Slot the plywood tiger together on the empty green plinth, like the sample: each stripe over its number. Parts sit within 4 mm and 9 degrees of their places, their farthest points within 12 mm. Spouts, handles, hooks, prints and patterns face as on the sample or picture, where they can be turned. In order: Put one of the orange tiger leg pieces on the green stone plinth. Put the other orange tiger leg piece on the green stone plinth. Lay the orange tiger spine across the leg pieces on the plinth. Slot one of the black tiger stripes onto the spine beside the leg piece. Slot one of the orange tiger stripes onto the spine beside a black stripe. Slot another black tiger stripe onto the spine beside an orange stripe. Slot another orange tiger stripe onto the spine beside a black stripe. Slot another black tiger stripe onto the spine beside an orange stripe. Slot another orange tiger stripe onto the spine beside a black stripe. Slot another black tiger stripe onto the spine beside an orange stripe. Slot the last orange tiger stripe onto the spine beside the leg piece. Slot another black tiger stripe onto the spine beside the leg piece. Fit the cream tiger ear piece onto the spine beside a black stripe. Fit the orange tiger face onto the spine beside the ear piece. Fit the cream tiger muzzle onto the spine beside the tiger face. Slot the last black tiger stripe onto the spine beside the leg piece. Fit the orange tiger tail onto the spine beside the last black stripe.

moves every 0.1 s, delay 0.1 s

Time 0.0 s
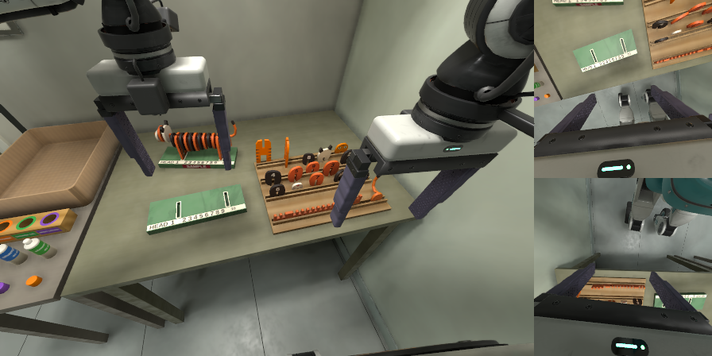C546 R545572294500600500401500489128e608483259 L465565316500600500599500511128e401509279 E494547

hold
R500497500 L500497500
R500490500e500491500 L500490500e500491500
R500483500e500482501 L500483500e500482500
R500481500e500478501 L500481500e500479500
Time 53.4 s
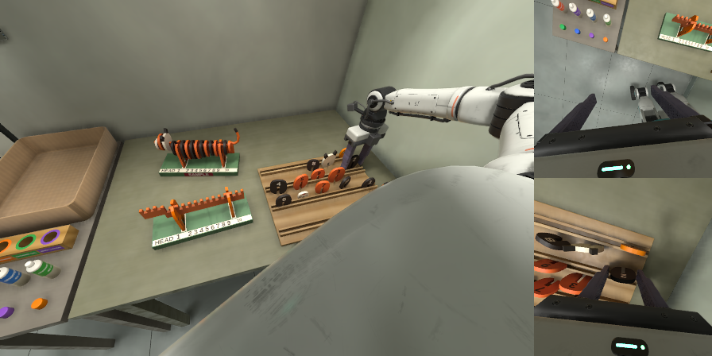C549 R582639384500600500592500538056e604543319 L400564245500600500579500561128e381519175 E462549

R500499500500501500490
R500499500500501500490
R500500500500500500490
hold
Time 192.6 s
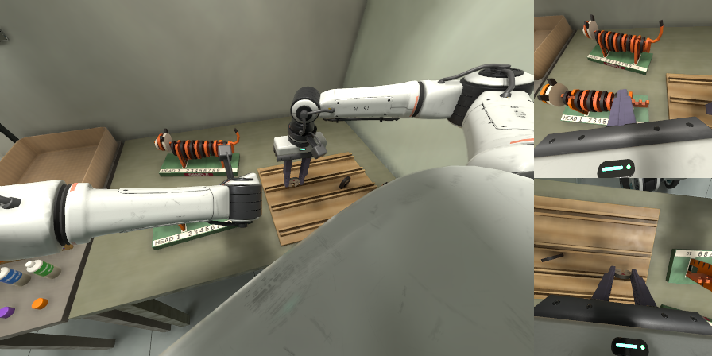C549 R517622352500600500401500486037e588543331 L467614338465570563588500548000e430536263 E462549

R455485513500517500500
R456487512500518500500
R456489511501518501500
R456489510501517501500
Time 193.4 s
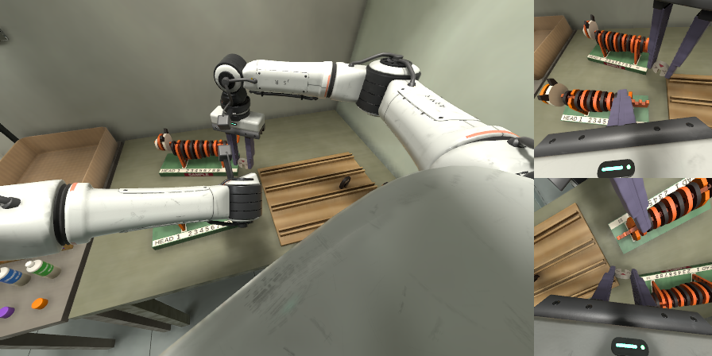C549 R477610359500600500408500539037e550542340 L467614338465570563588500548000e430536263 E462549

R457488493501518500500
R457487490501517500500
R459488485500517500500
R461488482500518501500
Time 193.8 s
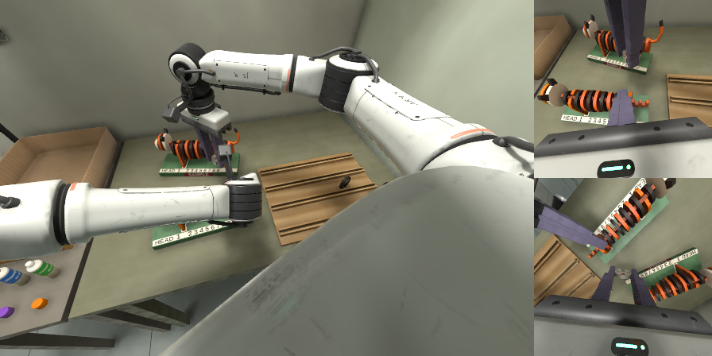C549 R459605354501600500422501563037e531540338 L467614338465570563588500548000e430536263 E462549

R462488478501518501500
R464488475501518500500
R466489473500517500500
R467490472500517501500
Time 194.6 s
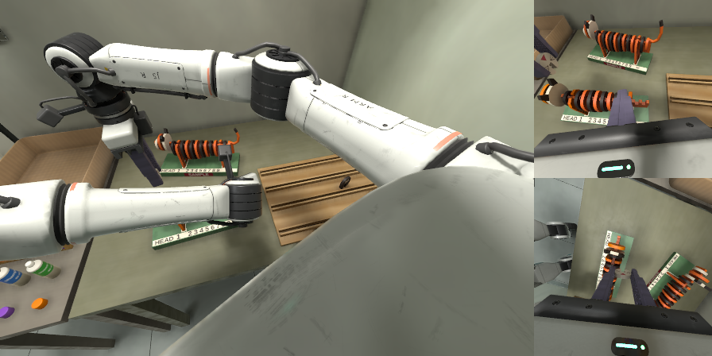C549 R427596329501600500464500593037e501535323 L467614338465570563588500548000e430536263 E462549

R473510475500506501500
R482516483500503500500
R490516492
R496512498500501501500
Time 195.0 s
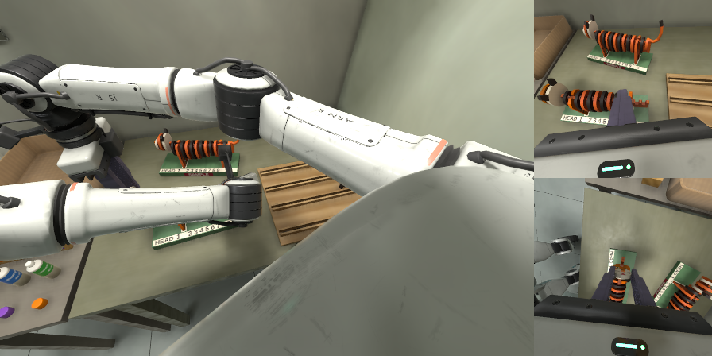C549 R418601321501600500470500595037e493537314 L467614338465570563588500548000e430536263 E462549

R499507500
hold
hold
hold
hold
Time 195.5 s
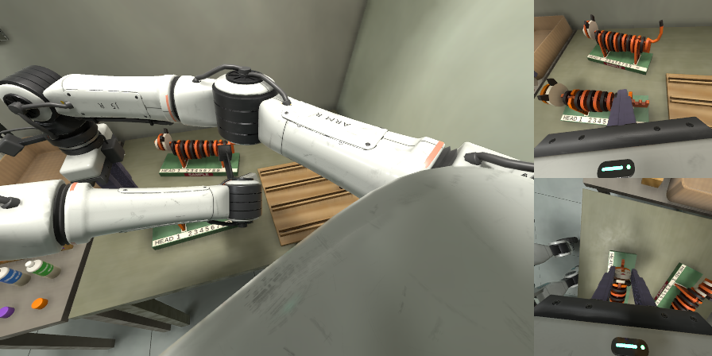C549 R418603320500600500470500595037e493538315 L467614338465570563588500548000e430536263 E462549

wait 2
R500506500
R500511500
R500516500
R499518500501500500500
R499519500
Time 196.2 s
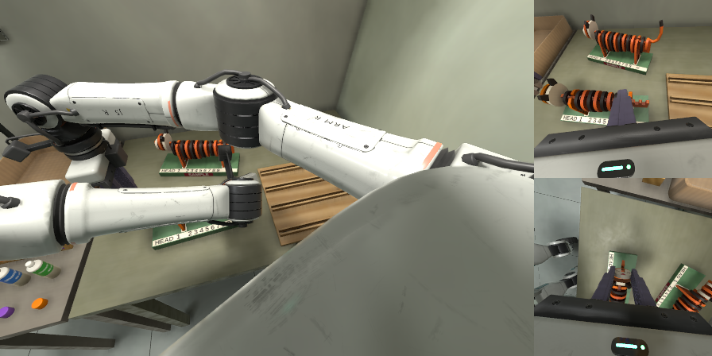C549 R418607320500600500470500595037e493540315 L467614338465570563588500548000e430536263 E462549

R500518501
R500519501
R500519501
R500517500
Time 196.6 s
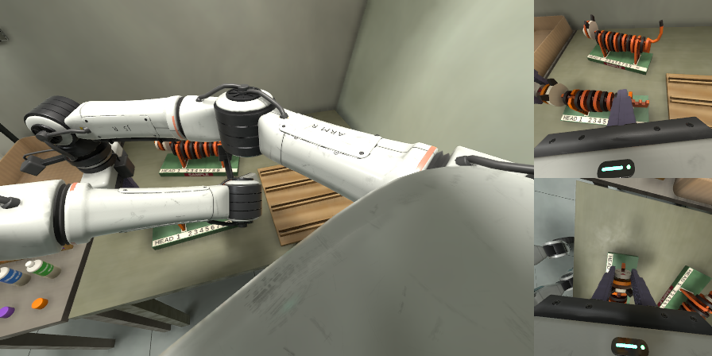C549 R418616320500600501470499595037e493545314 L467614338465570563588500548000e430536263 E462549

R500513501
R500508501
hold
hold
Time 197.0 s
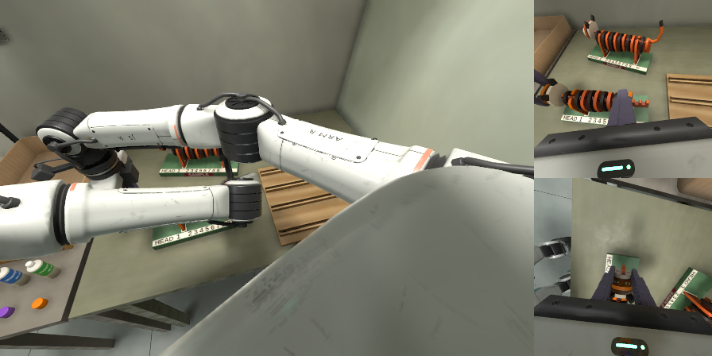C549 R418619320500600501470499595037e492546314 L467614338465570563588500548000e430536263 E462549

R500503501500500500510
R500501501
hold
hold
hold
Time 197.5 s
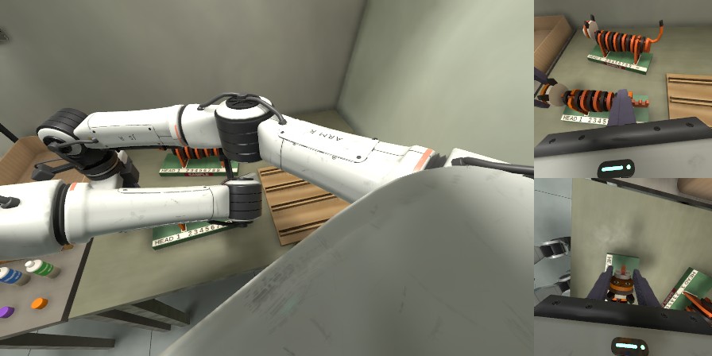C549 R418619320500600501470499595047e493546314 L467614338465570563588500548000e430536263 E462549

R500499500
hold
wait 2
R499493501 L499499499
R499485501500500500507 L497493499
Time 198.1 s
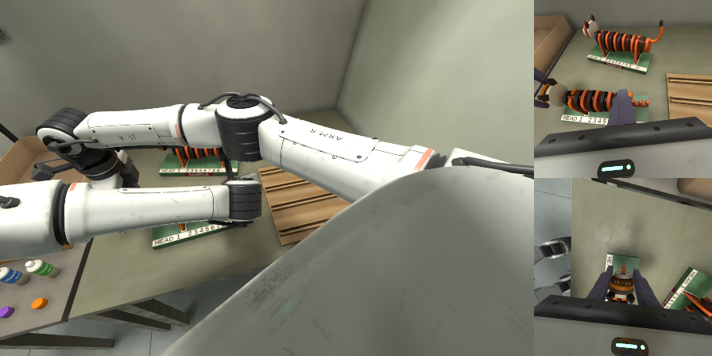C549 R418617320500600501470499595047e493545314 L467614337465570562588501548000e430535263 E462549

R500473500 L491487498500501500500
R501463500 L484486495502502501500
R505456503499501500500 L474491492504505502500
R512454508499503500500 L466496490505508503500
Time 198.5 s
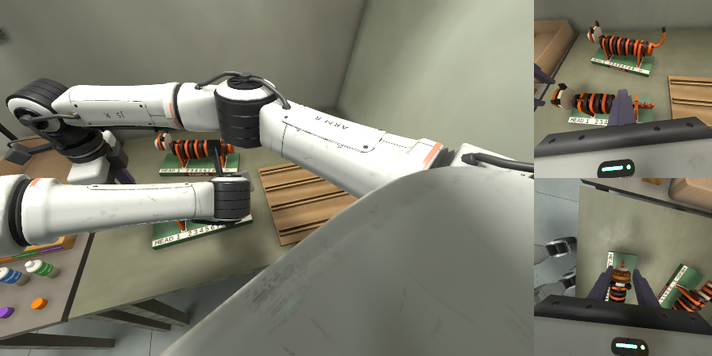C549 R418605320500600501470498595052e493540315 L462609336466569565589500546000e426532261 E462549

R522460516500505499500 L462498489507509503500
R532470522500506499500 L463500488507509503500
R540483527499509500500 L466503489506508502500
R544494530499512500500 L471506491504506502500
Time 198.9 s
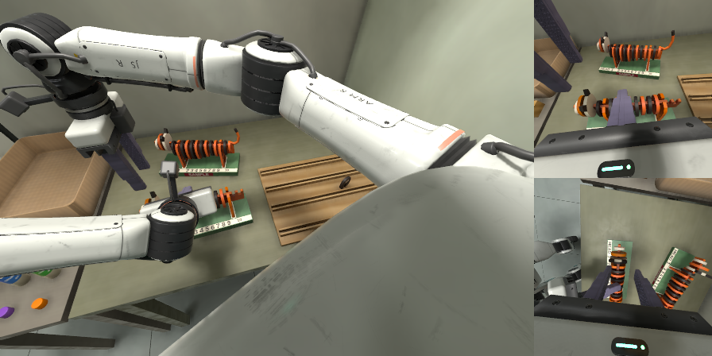C549 R430588328500600501478499598054e502532323 L446608331473560575594500533000e409528251 E462549

R544502531500513499500 L482510493
R544508530500513499500 L492513496
R545512528499514499500 L497513499
R546514526499514499500 L499510500
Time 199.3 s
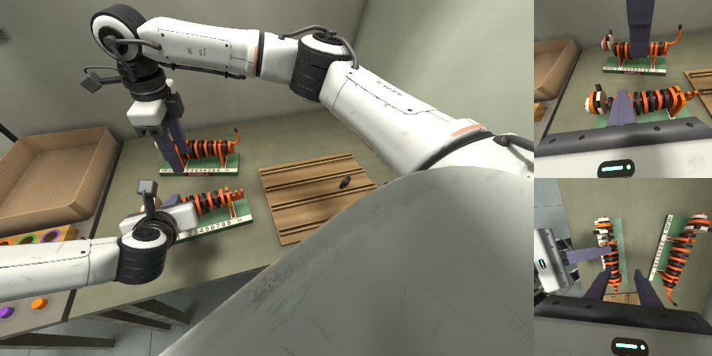C549 R452591343500600501501499600054e526534336 L439613328476558578596501530000e402531245 E462549

R547514522500514500500
R549515518500514500500
R550515515499514499500 L500506499499500500500
R550516513499514499500
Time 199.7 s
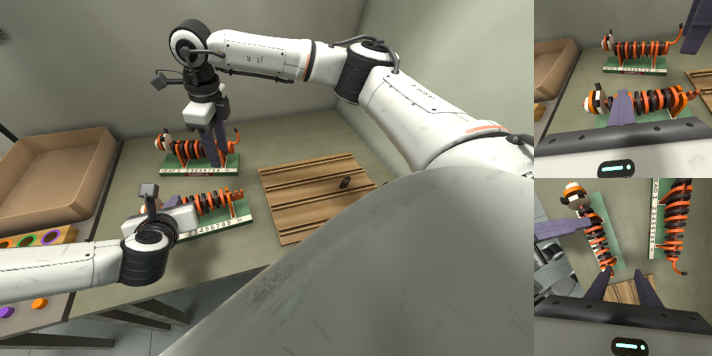C549 R474597351500600501523499597054e548538340 L439614329475557579596501529000e402532246 E462549

R550515511500514499500
R551515509500514499500
R552515508499513500500
R552515507499513500500
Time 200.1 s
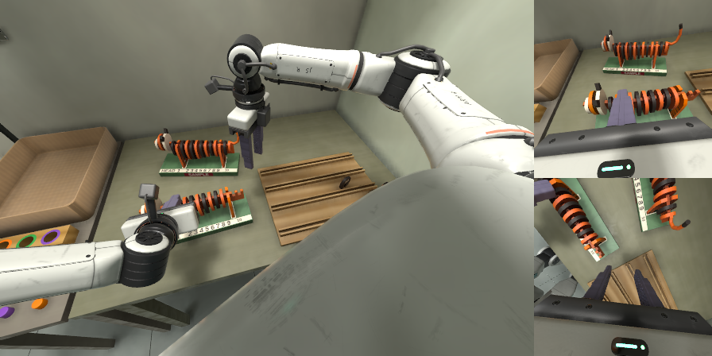C549 R497604356500600500543500590054e570541338 L439614329475556579596501529000e402532246 E462549

R551515506500514499500
R551515505500514499500
R552515505499514500500
R552515505499514500500
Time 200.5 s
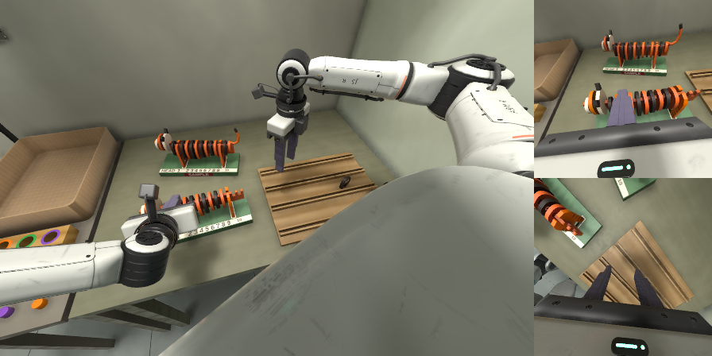C549 R520610358500600500562500579054e590541330 L439614329475556579596501529000e402532246 E462549

R552515504500514500500
R551514504500513499500
R552514504500512499500
R552515504500511500500
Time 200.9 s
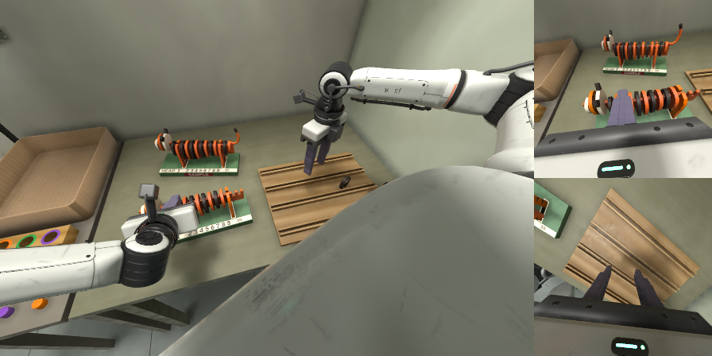C549 R543617359500600500576500564054e605538318 L439614329475556579596501529000e402532246 E462549

R551515504500509500500
R548515504500506500500
R540515503500503500500
R530515503500502499500
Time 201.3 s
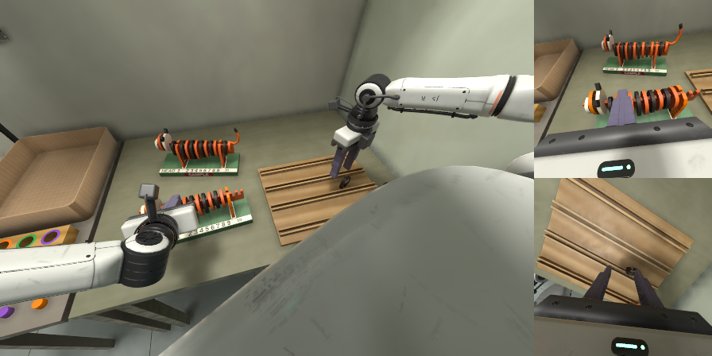C549 R564623361499600500582500557054e614534308 L438614329475556579596501529000e402532246 E462549

R518513502
R509511501
R503506501
hold
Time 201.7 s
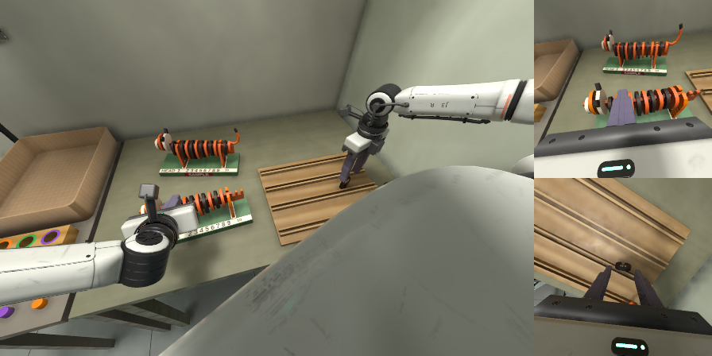C549 R570628361500600500583500556054e614534307 L438614329475556579596501530000e402532246 E462549

hold
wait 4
R500505500
R500510500
R500516500
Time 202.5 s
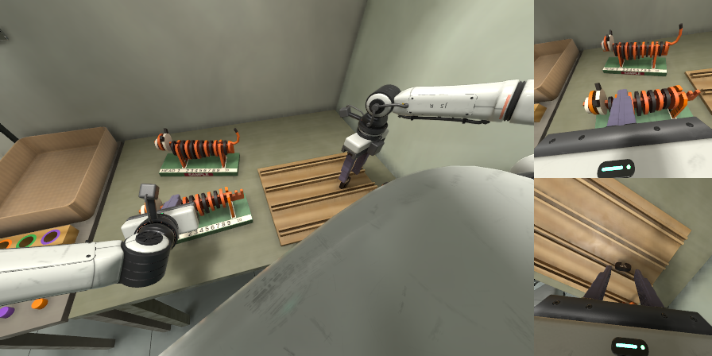C549 R570629361500600500583500556054e614534308 L438614329475556579596501530000e402532246 E462549

R500520500
R500519501
R500515501
R500511501
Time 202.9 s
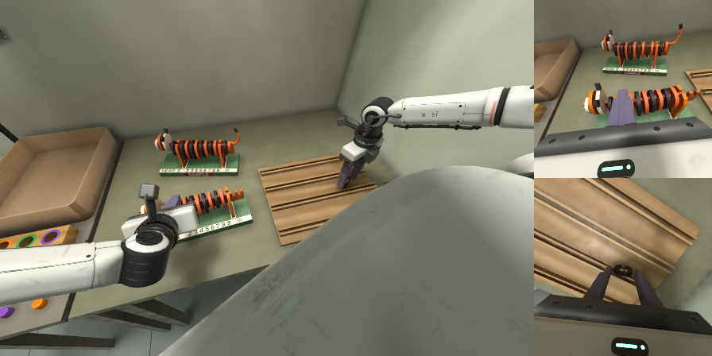C549 R570637361500600500583500556054e612536310 L439614329475556579596501530000e402532246 E462549

R499508500
R499504500
hold
hold
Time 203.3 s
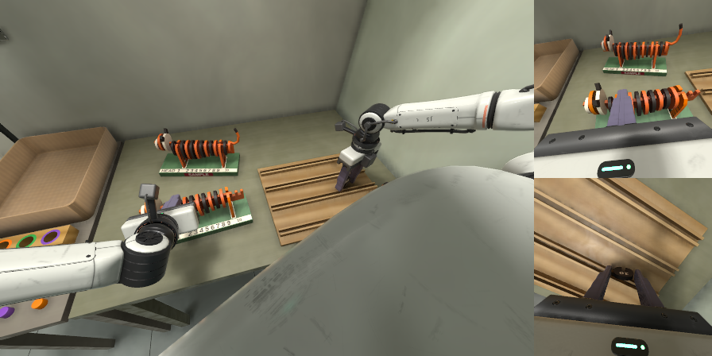C549 R570640361500600500583500556054e612536311 L439614329475556579596501530000e402532246 E462549

R500501500500501500460
R500501500500501500460
R500500500499500500460
hold
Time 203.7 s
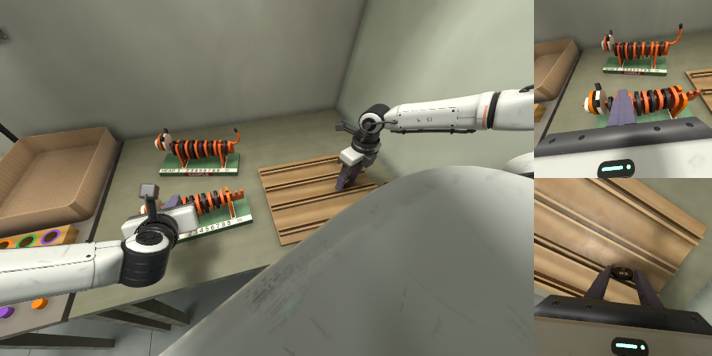C549 R570640361500600500583500555053e612536311 L439614329475556579596501530000e402532246 E462549

R499500501500500500460
R500501501500500500490
R500501500500500500490
R500500500500500500490
hold
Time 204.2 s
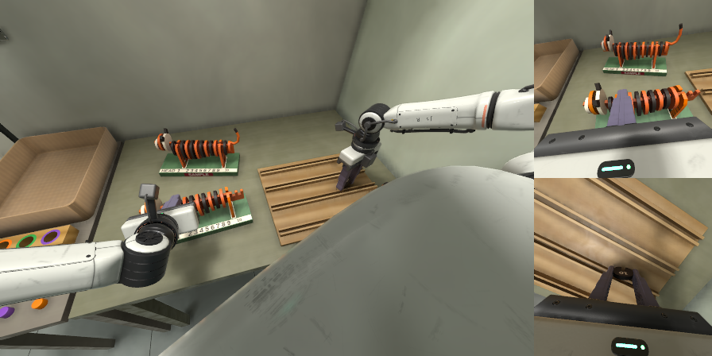C549 R570640361500600500583500555043e612536311 L439614329475556579596501530000e402532246 E462549

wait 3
R500493500
R499485500
R495478500500499500500
R490473498500498500500
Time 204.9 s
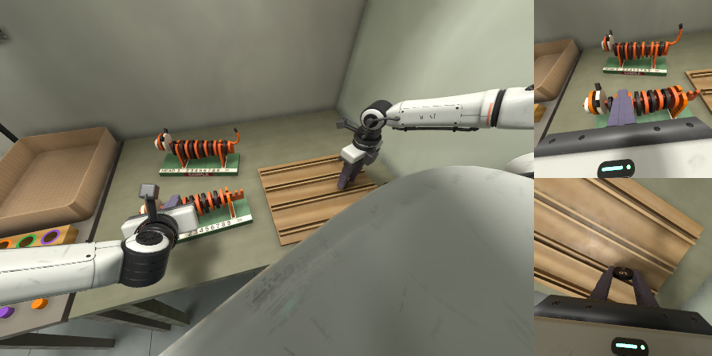C549 R569635361500600500583500555043e613535309 L438614329475556579596501530000e402532246 E462549

R476472494500493500500
R462474491500488500500
R458480491499485500500
R459487491499483500500
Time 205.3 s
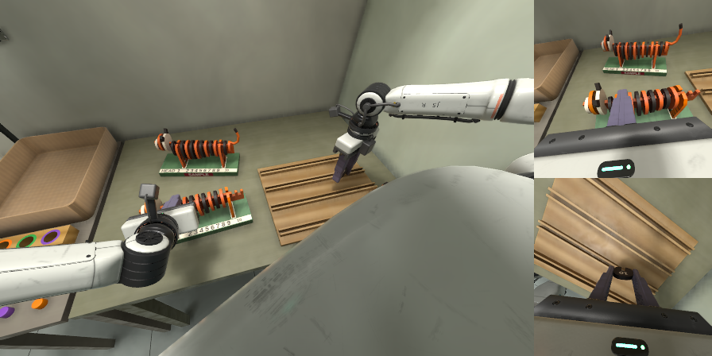C549 R557623358500600501575500566043e611536312 L438614329475556579596501530000e402532246 E462549

R460491490500482500500
R460492490500481500500
R459493491499481500500e479506521
R459493491500481500500e477505521
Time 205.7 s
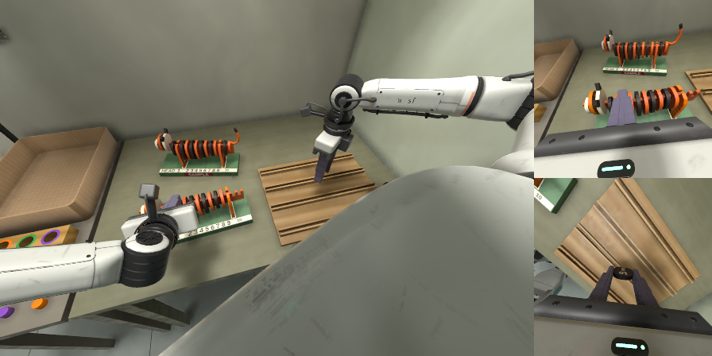C549 R539619353500600500553500584043e603539320 L438614329475556579596501530000e402532246 E462549

R460493491500482500500e475506520
R460493490500482500500e472506520
R460493491500481500500
R460494491500481500500
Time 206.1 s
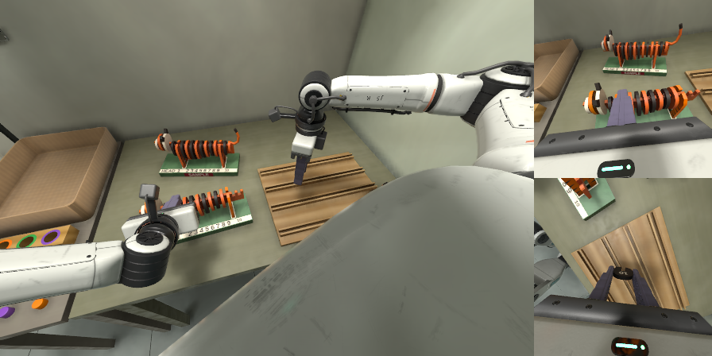C549 R521616349501600501527499596043e591542329 L439614329475556579596501530000e402532246 E462549

R460494491499482501500
R459493491500482501500
R459493490500481500500
R459493490500481500500
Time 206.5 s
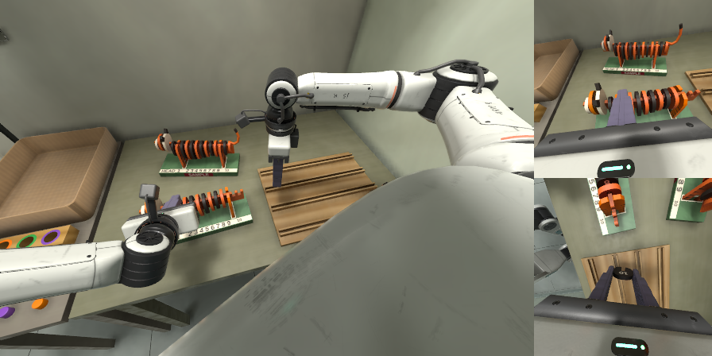C549 R503613345500600501498499600043e575544336 L438614329475556579596501530000e402532246 E462549

R457493490500483500500
R455493490501485501500
R460496491501489501500
R467500493500494500500
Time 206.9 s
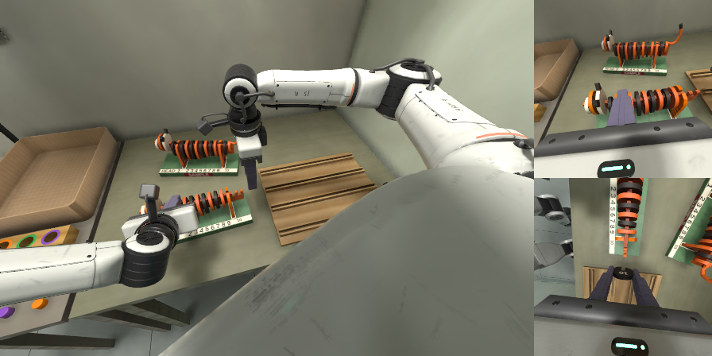C549 R484609340500600501473499596043e557545340 L439614329475556579596501530000e402532246 E462549

R479504495
R489507498e489500500
R495506500500500501500
R498502500
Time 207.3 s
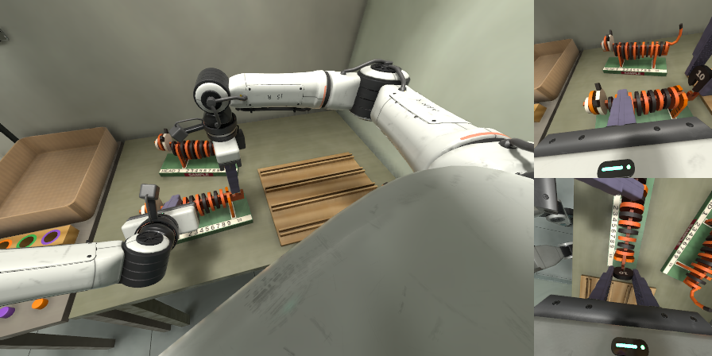C549 R476611339501600501470499596043e551545340 L438614329475556579596501530000e402532246 E462549

hold
hold
hold
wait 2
R500507501501500500500
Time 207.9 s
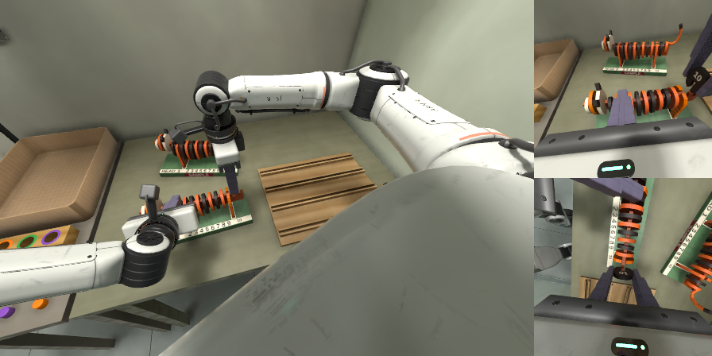C549 R476612338500600501470499595043e551545340 L438614329475556579596501530000e402532246 E462549

R500514501502500500500
R500518501
R500521500
R500522500
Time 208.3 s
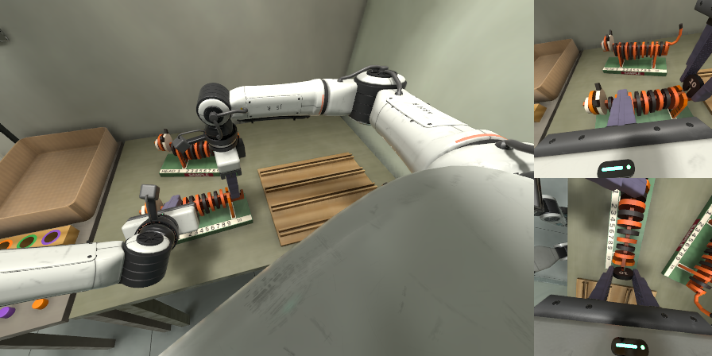C549 R476617339500600503470497595043e551547340 L438614329475556579596501530000e402532246 E462549

R500523500
R500522501
R500517501
R500510501
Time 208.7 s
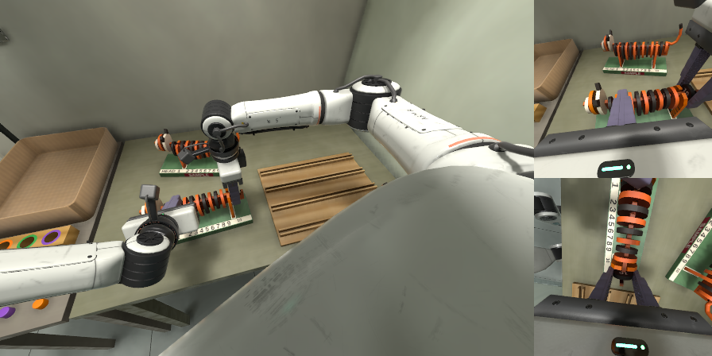C549 R476626339500600503470497595043e551552339 L438614329475556579596501530000e402532246 E462549

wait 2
R500503501500500500510
R500501501
hold
R500500501
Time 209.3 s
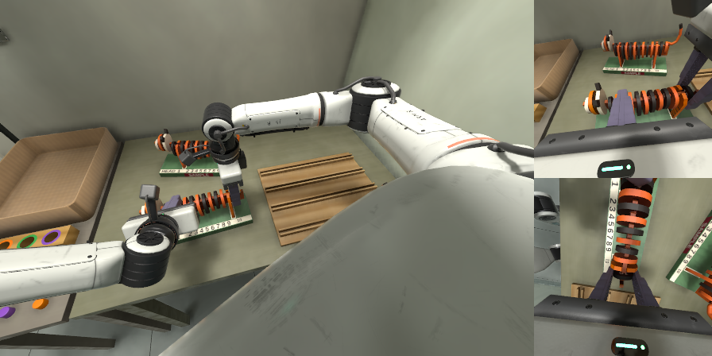C549 R476626339500600503470497595043e551552339 L438614329475556579596501530000e402532246 E462549

hold
hold
hold
hold
R500494500
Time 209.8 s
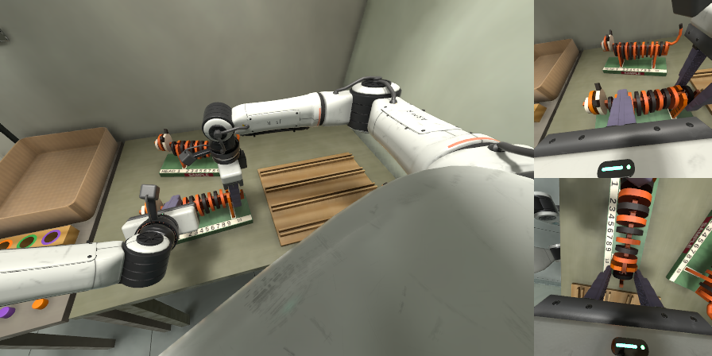C549 R476626339500600503470497595053e551551339 L438614329475556579596501530000e402532246 E462549

R500485500
R499477501
R501473500500500500492
R508475500
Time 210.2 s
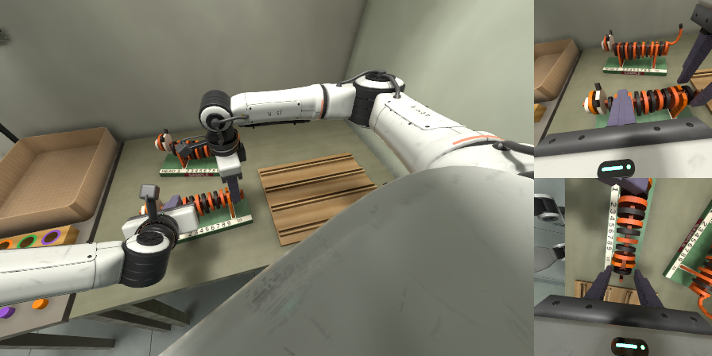C549 R476618339499600503470497595053e551549339 L438614329475556579596501530000e402532246 E462549

R517482501500498500500
R531489502500494500500
R544494501499491499500
R547498500499487499500
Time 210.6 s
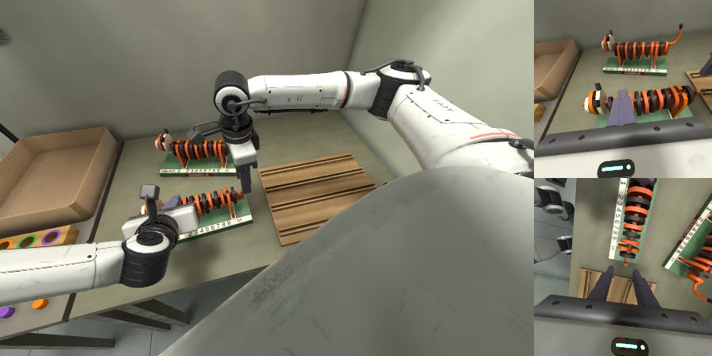C549 R489610339499600503463497593045e565544339 L438614329475556579596501529000e402532246 E462549

R545501501499483499500
R543502501499482499500
R541502501499482500500
R541502501499481500500
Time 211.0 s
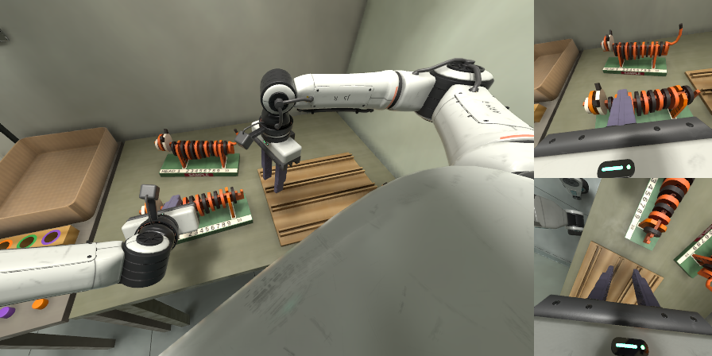C549 R507611339499600503442497581045e580543334 L438614329475556579596501529000e402532246 E462549

R540502500499481499500
R540501500500482499500
R540501501500482499500
R541502501499482499500
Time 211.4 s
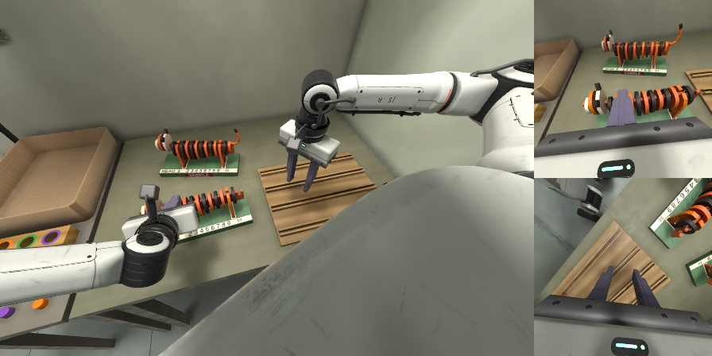C549 R527611339498600502419497559045e602539322 L438614329475556579596501529000e402532246 E462549

R541502501499482499500
R540501501500481499500
R540501501500481499500
R541502501499482499500e523494469
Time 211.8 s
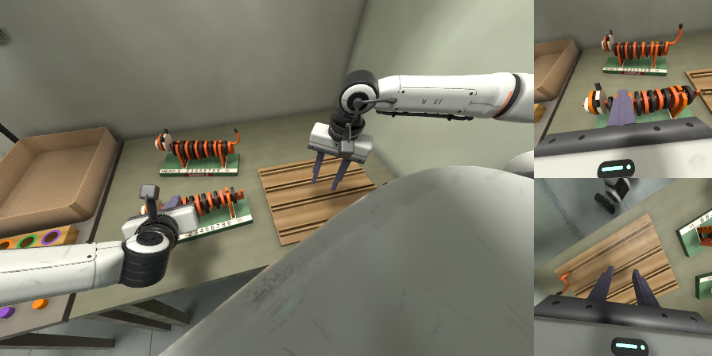C549 R545612339499600501406498534045e614534308 L438614329475556579596501529000e402532246 E462549

R541502501499482499500
R540501502500481499500
R541501501500481499500
R541501501500482499500
